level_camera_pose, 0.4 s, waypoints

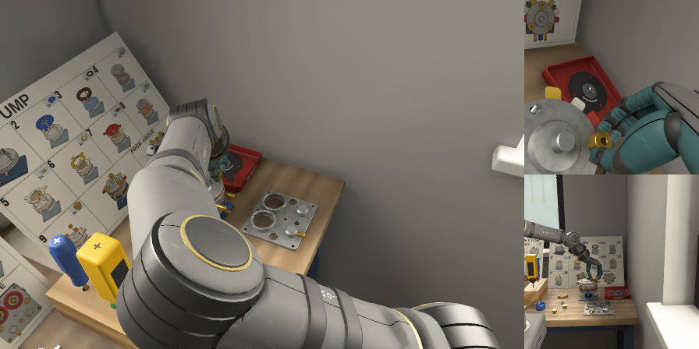R -102 532 564, -1 100 -2, 16 2 99, 11, tips 12 27 104, 20 52 105, 5 50 105. Base. Camera 638, -2 69 72, 100 3 0
R474633391499600498516502599011t500500500i500500500m500500500 B500500500

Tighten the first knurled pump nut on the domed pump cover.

R474632391500600500590500544000t504517494i498491497m499494497
